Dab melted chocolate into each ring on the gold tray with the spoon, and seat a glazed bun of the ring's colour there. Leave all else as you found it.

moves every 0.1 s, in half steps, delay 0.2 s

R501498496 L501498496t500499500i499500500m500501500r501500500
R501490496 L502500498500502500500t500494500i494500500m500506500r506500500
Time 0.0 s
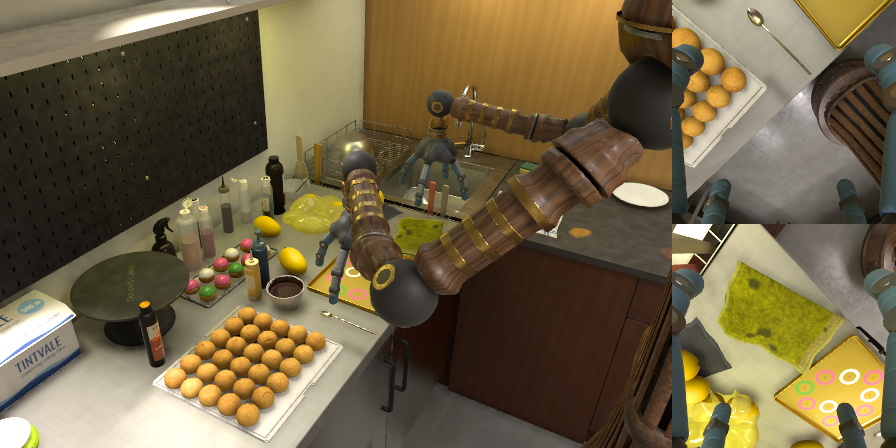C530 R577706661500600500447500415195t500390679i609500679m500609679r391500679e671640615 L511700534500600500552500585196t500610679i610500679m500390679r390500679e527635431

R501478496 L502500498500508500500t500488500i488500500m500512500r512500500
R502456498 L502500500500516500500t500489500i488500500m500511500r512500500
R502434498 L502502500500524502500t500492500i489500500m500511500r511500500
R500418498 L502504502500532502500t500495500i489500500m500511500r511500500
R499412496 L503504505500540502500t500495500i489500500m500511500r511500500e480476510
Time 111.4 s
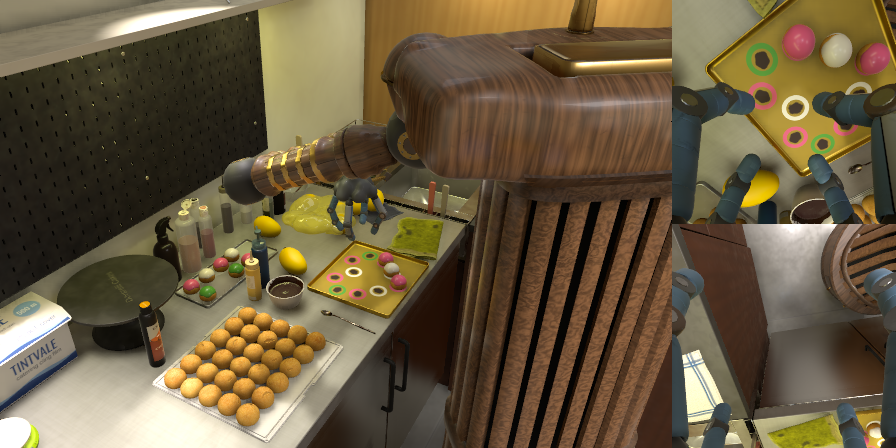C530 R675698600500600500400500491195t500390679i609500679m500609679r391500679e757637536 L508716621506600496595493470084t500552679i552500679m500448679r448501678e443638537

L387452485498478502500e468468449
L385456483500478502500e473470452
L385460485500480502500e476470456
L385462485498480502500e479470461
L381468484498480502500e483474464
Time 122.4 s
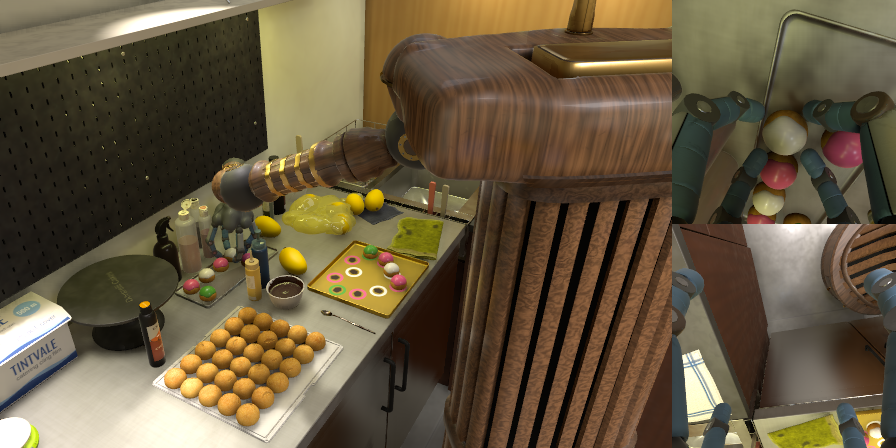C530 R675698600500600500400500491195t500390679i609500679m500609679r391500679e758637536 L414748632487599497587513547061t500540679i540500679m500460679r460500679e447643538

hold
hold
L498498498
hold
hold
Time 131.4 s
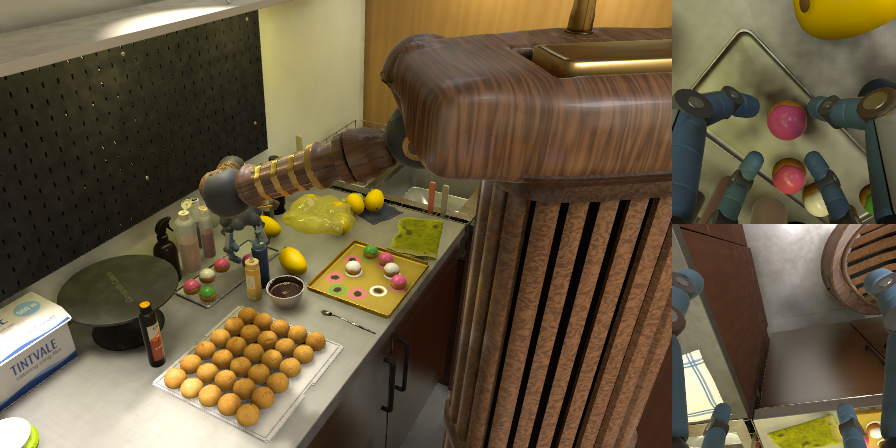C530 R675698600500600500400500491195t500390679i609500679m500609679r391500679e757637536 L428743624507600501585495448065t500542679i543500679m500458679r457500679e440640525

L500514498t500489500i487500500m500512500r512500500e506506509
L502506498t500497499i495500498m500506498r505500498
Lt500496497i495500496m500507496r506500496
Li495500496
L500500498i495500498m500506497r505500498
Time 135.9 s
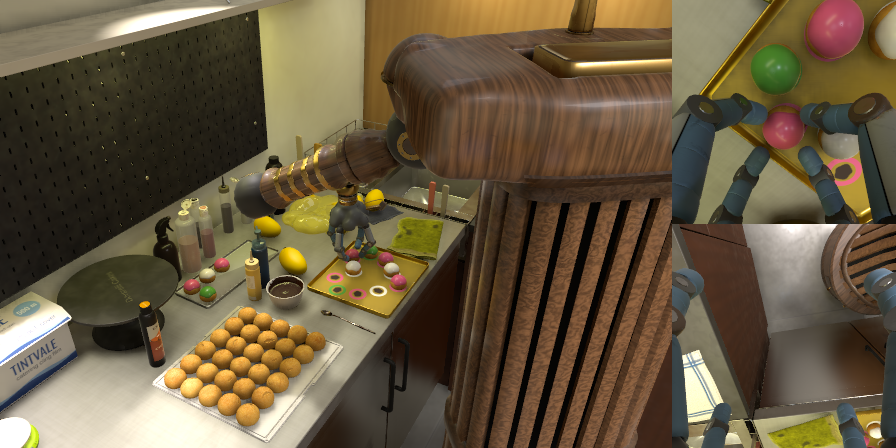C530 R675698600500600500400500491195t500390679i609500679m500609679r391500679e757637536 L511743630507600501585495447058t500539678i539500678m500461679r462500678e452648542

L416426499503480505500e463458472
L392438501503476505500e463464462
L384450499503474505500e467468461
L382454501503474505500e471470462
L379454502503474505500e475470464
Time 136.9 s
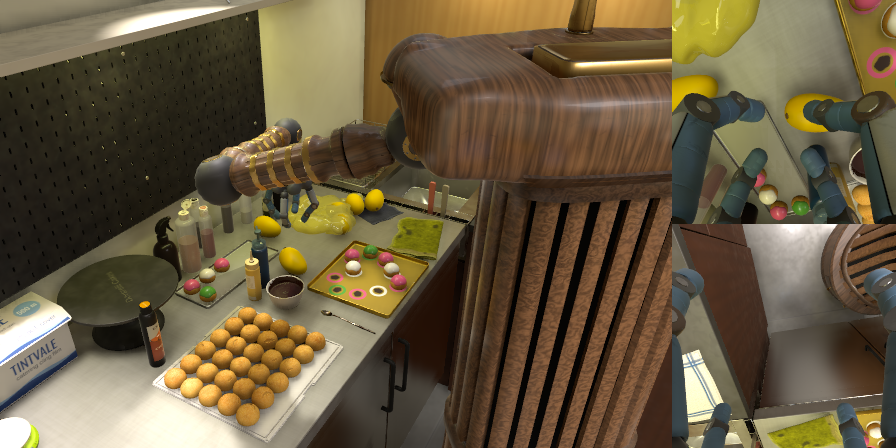C530 R675698600500600500400500491195t500390679i609500679m500609679r391500679e757637536 L457712631497600509599504486061t500540679i540500679m500460679r460500679e435630522

L379506482504470509500e493498474
L389532472505474507500e499514473
L401558464505474507500e504528470
L417580459505474507500e509540473
L431590459505476507500e515546478
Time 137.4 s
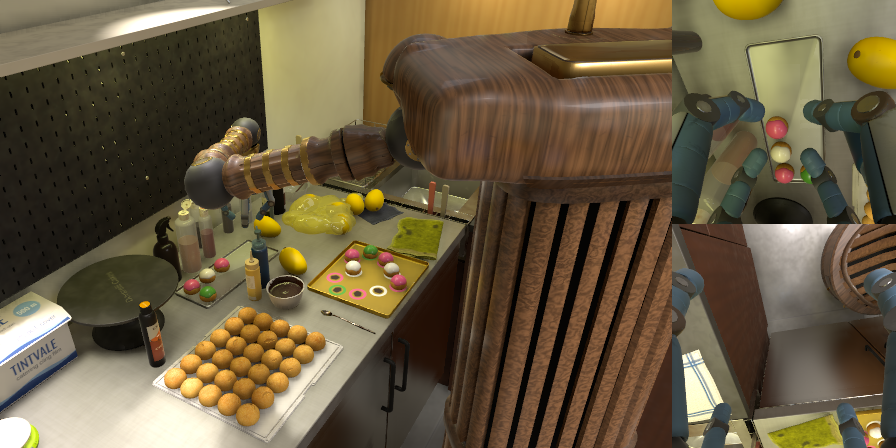C530 R675698600500600500400500491195t500390679i609500679m500609679r391500679e757637536 L423714626489599511598510515061t500540679i540500679m500460679r460500679e434631514

L451588468505482507500e516544489
L472578478503490505500e516538499
L490558490502496502500
L501536496
L504514499
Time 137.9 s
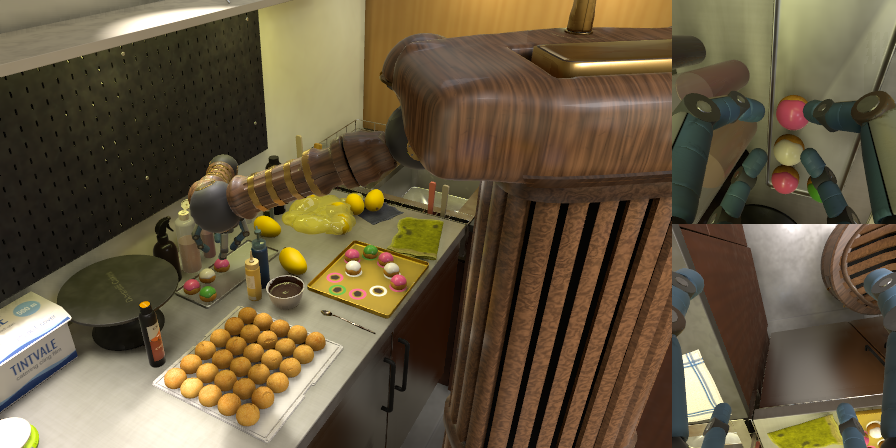C530 R675698600500600500400500491195t500390679i609500679m500609679r391500679e757637536 L407737617483598511594512532061t500540679i540500679m500460679r460500679e437642510

hold
hold
hold
hold
hold
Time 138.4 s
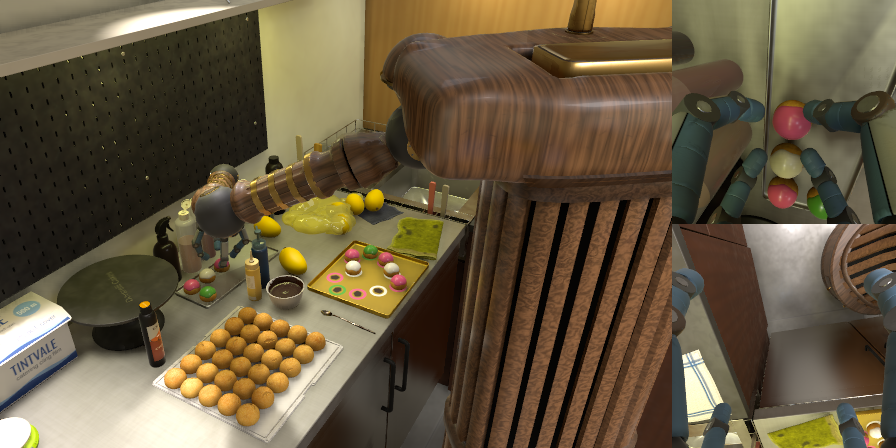C530 R675698600500600500400500491195t500390679i609500679m500609679r391500679e757637536 L408740617483598511594513532061t500540679i540500679m500460679r460500679e438643511

L502498498
L504498499
hold
hold
hold
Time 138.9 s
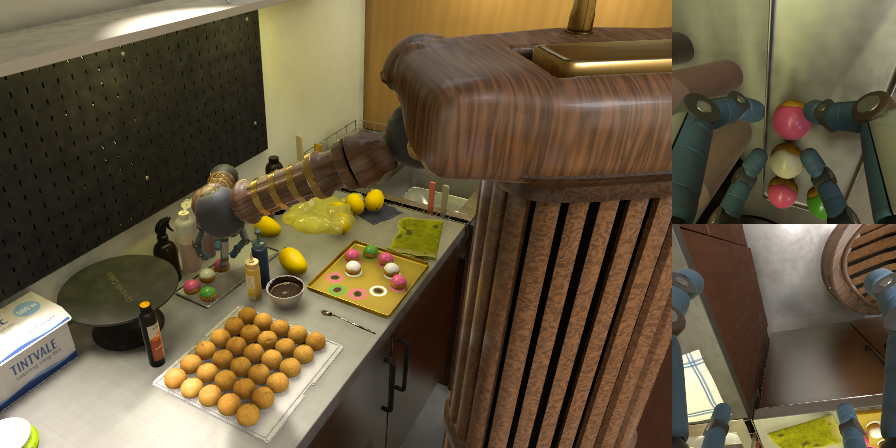C530 R675698600500600500400500491195t500390679i609500679m500609679r391500679e757637536 L408740618483598511594513532061t500540679i540500679m500460679r460500679e438643511

L503504496
L503512496
L502524498
L502530498
L504524499
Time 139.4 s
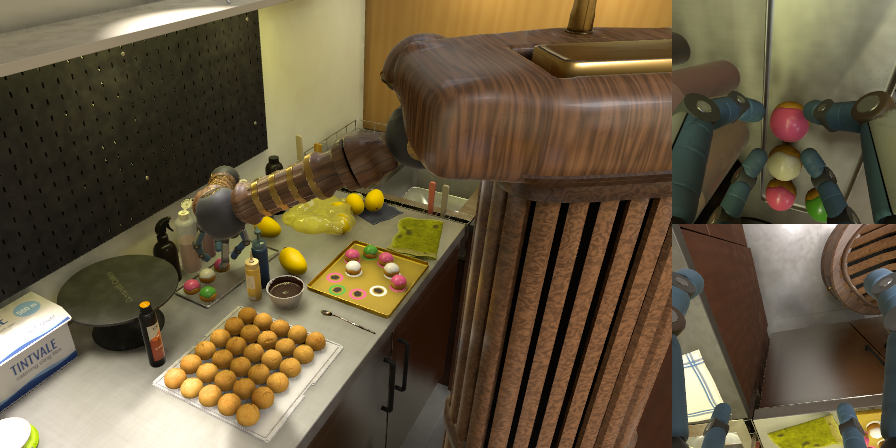C530 R675698600500600500400500491195t500390679i609500679m500609679r391500679e757637536 L408743617483598511594513532061t500540679i540500679m500460679r460500679e439645511

L502516498e502502509
hold
hold
hold
hold
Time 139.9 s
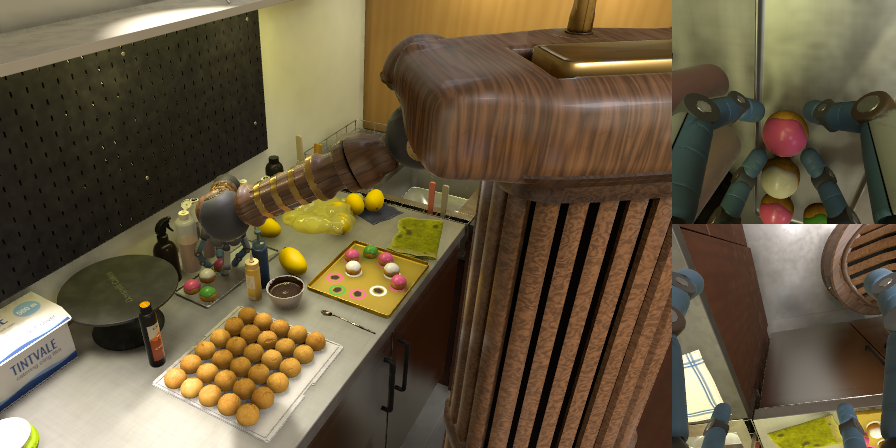C530 R675698600500600500400500491195t500390679i609500679m500609679r391500679e757637536 L408748617483598511594513532061t500540679i540500679m500460679r460500679e440646512

Lt500497500i497500500m500502500r502500500
Lt500491500i491500500m500508500r508500500
Lt500488500i487500500m500511500r511500500
Lt500488500i488500500m500512500r512500500
Lt500495500i494500499m500505500r505500500
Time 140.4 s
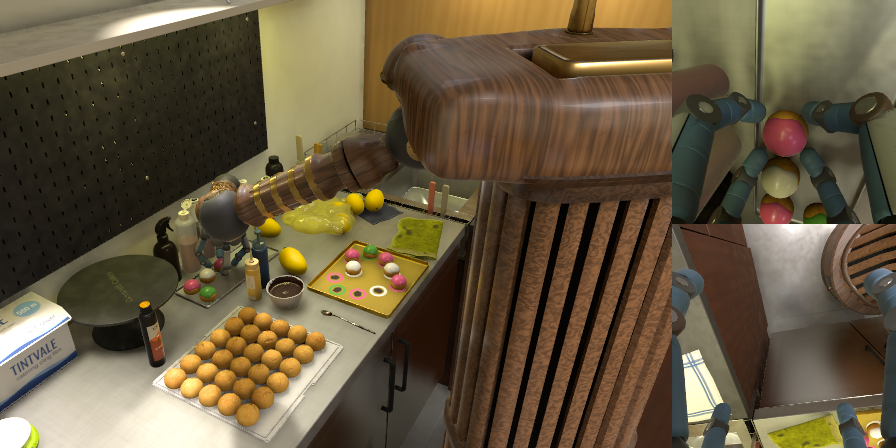C530 R675698600500600500400500491195t500390679i609500679m500609679r391500679e757637536 L408748617483598511594513532051t500534679i535500679m500464679r464500679e440646512

Lt500497498i497500498m500504498r503500498
Lt500495497i493500496m500508496r507500496
L500500498t500495497
Lm499507497
hold
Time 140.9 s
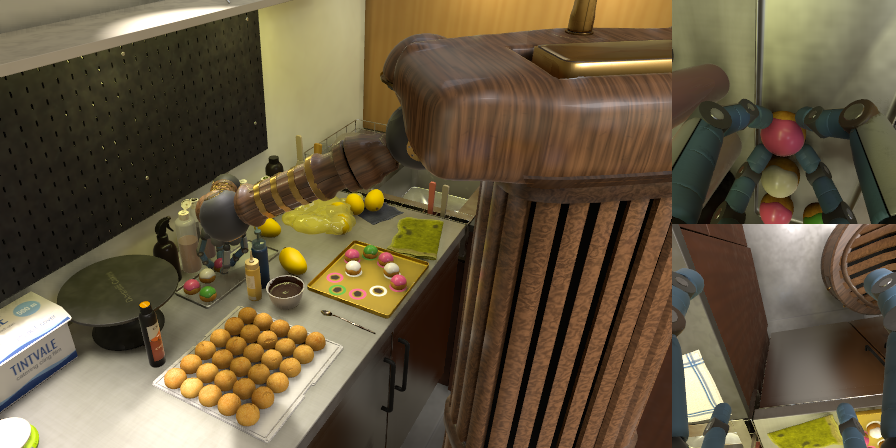C530 R675698600500600500400500491195t500390679i609500679m500609679r391500679e757637536 L408748617483598511594513532042t500529679i529500679m501468679r469500679e440646512

hold
L502486498
L502472498
L502450498
L506428501e485470495
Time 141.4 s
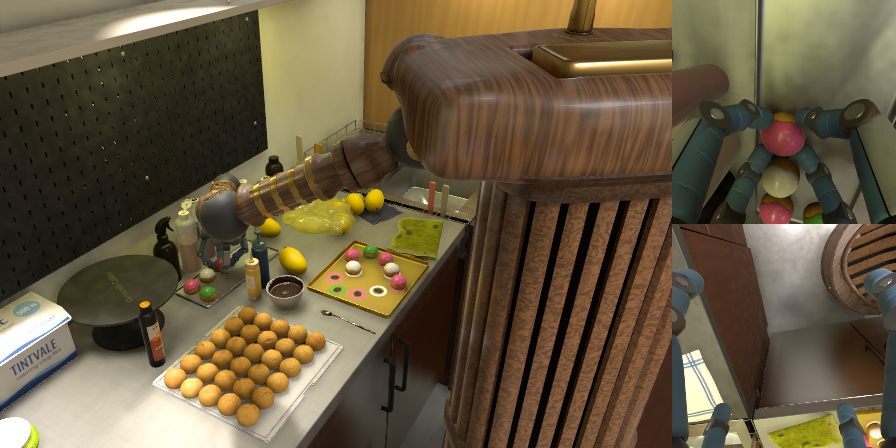C530 R675698600500600500400500491195t500390679i609500679m500609679r391500679e757637536 L409746618483598511594513532041t500529679i528500679m500469679r469500679e439645511

L520408512500494500500e482460507
L540400526500486500500e485460522
L560404539500482500500i496499498e491464537
L575412544498480500500e498472551
L588426538498478500500e504482552
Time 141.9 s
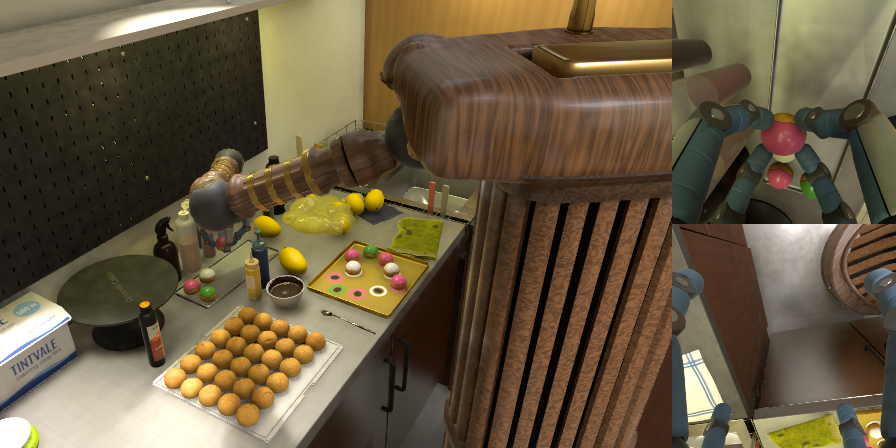C530 R675698600500600500400500491195t500390679i609500679m500609679r391500679e757637536 L414724622482598511591513539041t500529679i528500679m500469679r469500679e435635513

L601444525498476500500e507492544
L611470504500474500500e512508533
L617494485500472500500e518528524
L618516471500472500500e521540517
L613532464498474498500e524546511
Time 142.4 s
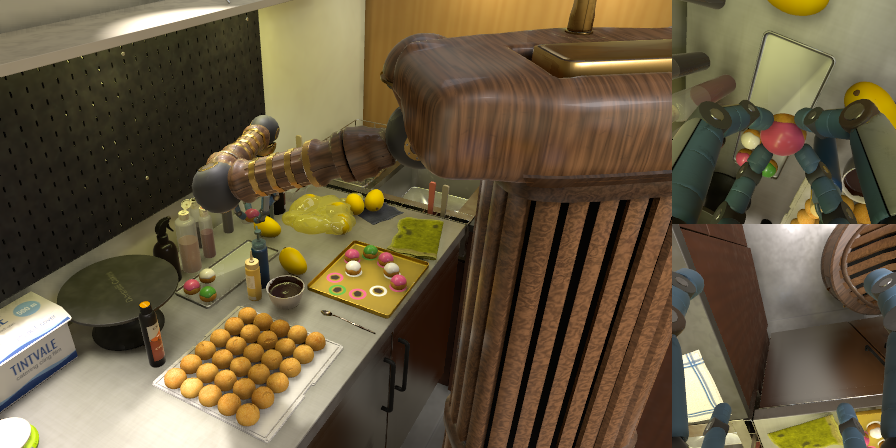C530 R675698600500600500400500491195t500390679i609500679m500609679r391500679e757637536 L441709628480598506580513559040t500529679i528500678m500469679r469500679e437636521

L608540459498476498500e527550508
L600542457500478500500e529552506
L583538464500482500500e527546506
L565528470498486500500e525540505
L557526473498488498500e542564496
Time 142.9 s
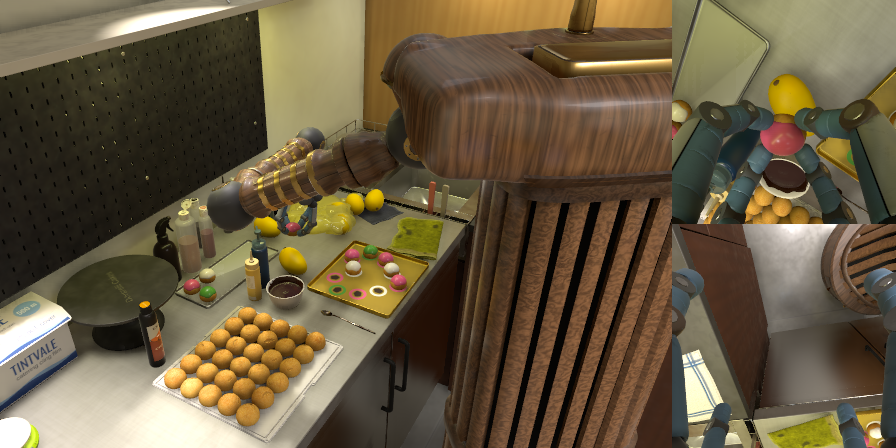C530 R675698600500600500400500491195t500390679i609500679m500609679r391500679e757637536 L471719618479598501564513576040t500529679i528500678m500469679r470500679e444649522

L554526474500488498500e564596484
L558530473500488500500e581608482
L561532470498486502500e589602481
L559538471500486502500e589590481
L549560477500490502500e576568479
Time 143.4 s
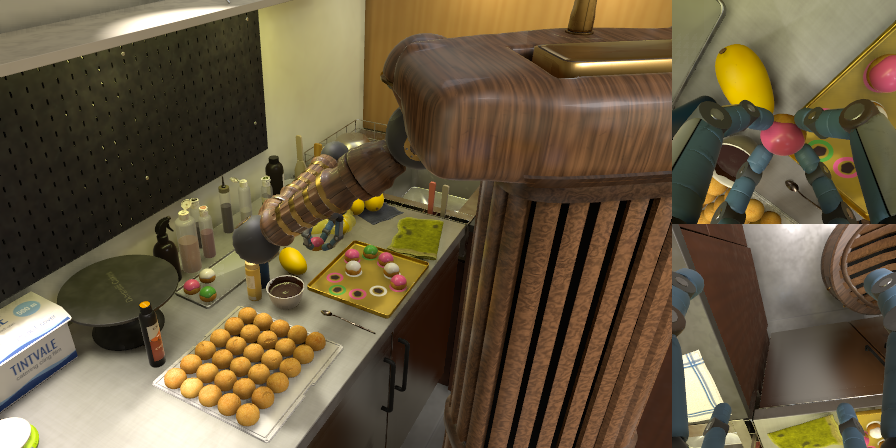C530 R675698600500600500400500491195t500390679i609500679m500609679r391500679e757637536 L487727611480598498554513583040t500529679i528500678m500469679r470500679e462673517

L536578483500494500500e559550479
L516570489500498500500e551540480
L503552495i497500499e546534483
L500534498e535524489
L498520498e524516495
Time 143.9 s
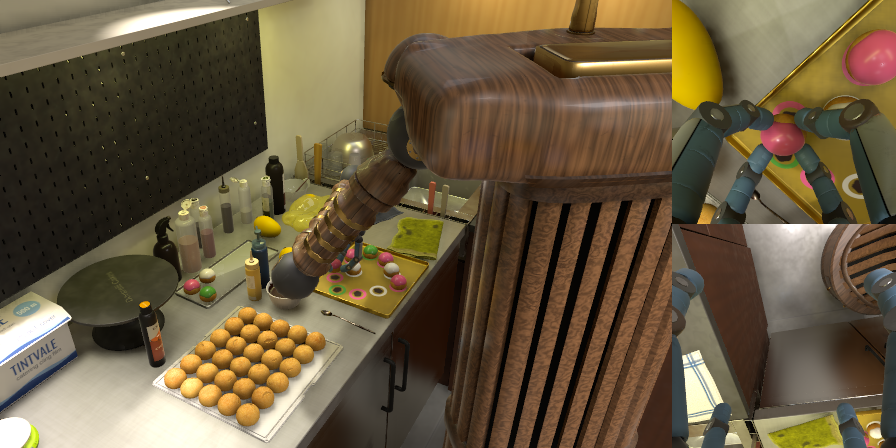C530 R675698600500600500400500491195t500390679i609500679m500609679r391500679e757637536 L497744606480598496548513587040t500529679i528500678m500469679r470500679e479688510

L498508498e513508498
hold
hold
hold
hold
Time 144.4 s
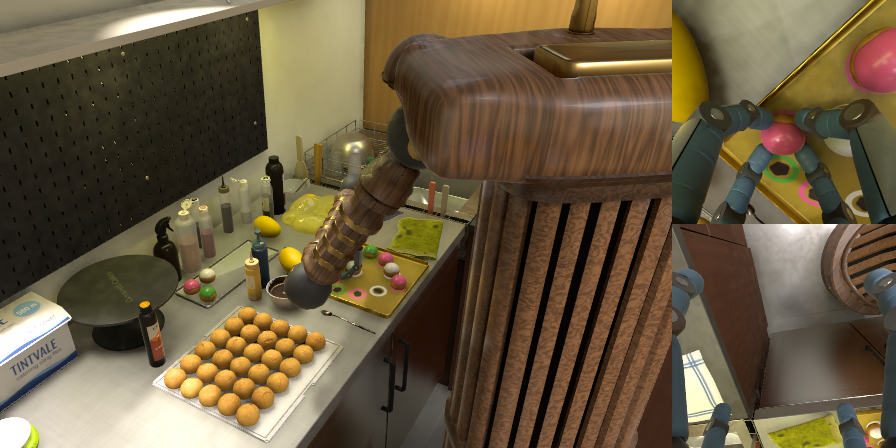C530 R675698600500600500400500491195t500390679i609500679m500609679r391500679e757637536 L497748606480598496548513587040t500529679i528500679m500469679r470500678e482690509

L498500498
L496500497
hold
hold
Lm499506497
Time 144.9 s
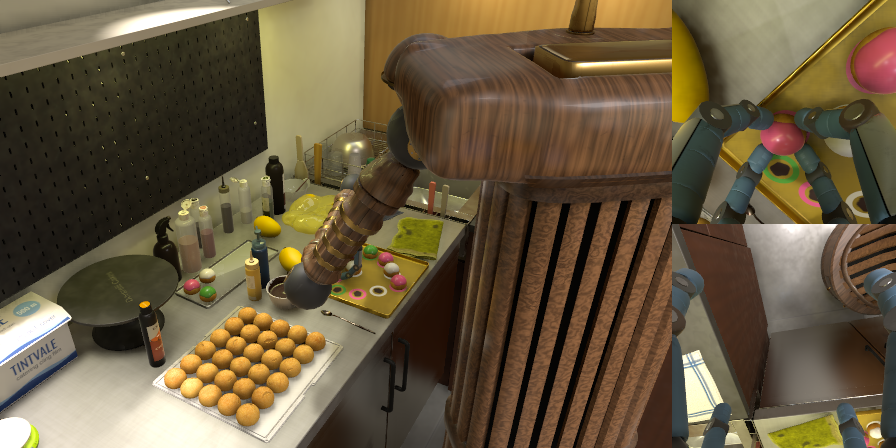C530 R675698600500600500400500491195t500390679i609500679m500609679r391500679e757637536 L497748606480598497548513587040t500529679i528500679m500469679r470500678e482690509

Lt500498500i498500500m499503499r503500499e508504502
L498498498t500501500i501500500m500499500r499500500e516508501
hold
L498498498t500502500i502500500m500498500r498500500
L498496498t500502500i502500500m500498500r498500500e510506502
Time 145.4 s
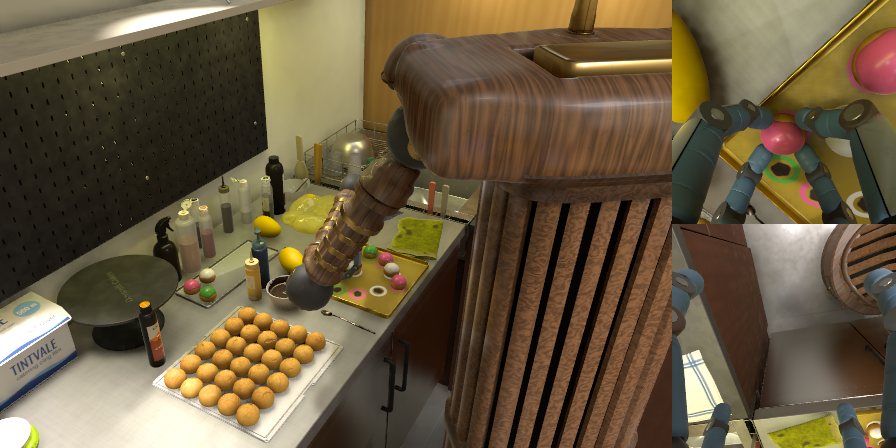C530 R675698600500600500400500491195t500390679i609500679m500609679r391500679e757637536 L497748606480598496548513587042t500530679i529500679m500468679r469500679e484691509

L498494498t500503500i504500500m500496500r497500500e516510501
L498486498t500509500i510500500m500492500r491500500e509504504
L500474498m500494500r493500500e500498508
L496450497m500496500e489492512
L491430496e468480518
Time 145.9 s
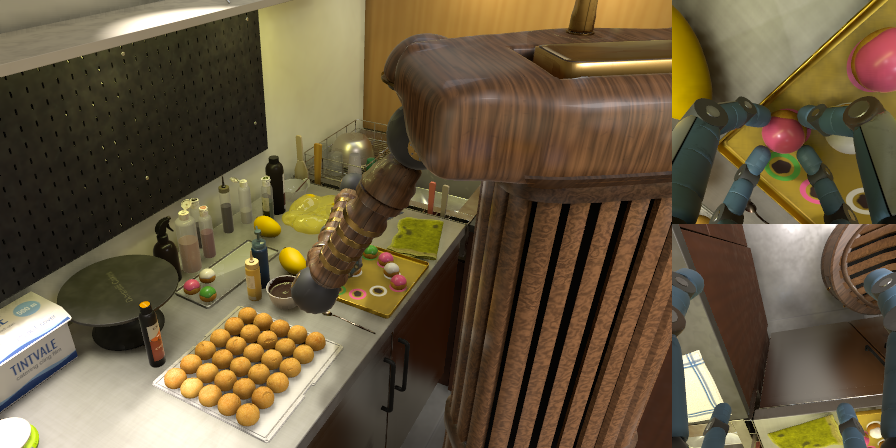C530 R675698600500600500400500491195t500390679i609500679m500609679r391500679e757637536 L497745606480598497548513587055t500537679i536500679m500462679r463500679e486692509

L473420491498510498500e448468516
L452418486495518497500e424450511
L430418482493524494500e405432503
L415418477493530493500e404426491
L405420475493534493500e414426481
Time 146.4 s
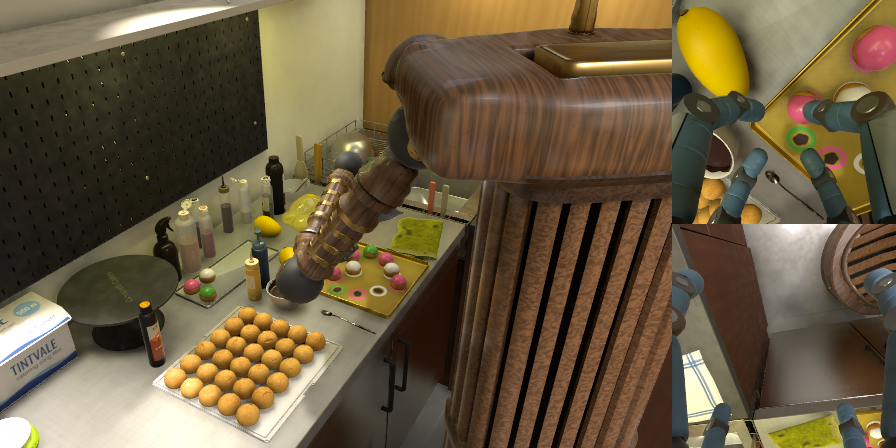C530 R676698600500600500400500491195t500390679i609500679m500609679r391500679e757637536 L490725604480598497556514581061t500540679i540500679m500460679r460500679e469681510

L403420474491534492500e425428479
L401424474491534492500e431428478
L397430473491536492500e438430473
L393436472491536492500e445430470
L392444470491536492500e449430469
